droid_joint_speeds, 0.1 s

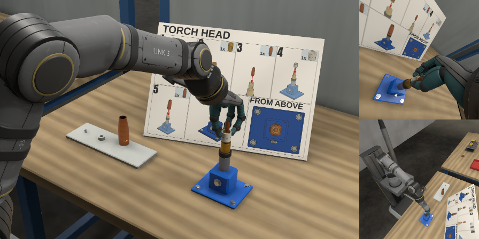R joints 42 20 34 98 -30 31 27, 559 -119 153, 0 0 -100, 94 -34 0, 12, tips 13 26 104, 20 47 105, 5 53 105. Torso joints 530. Base. Camera -166 -500 660, 71 49 -51, 57 -82 2

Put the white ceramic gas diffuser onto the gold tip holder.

[-0.01, 0.01, -0.02, 0.02, -0.02, -0.03, 0.02, 0.99, 0.000, 0.000, 0.000, 0.000, 0.000, 0.000, 0.000, 0.000, 0.000, 0.000, 0.000, 0.000, 0.00]
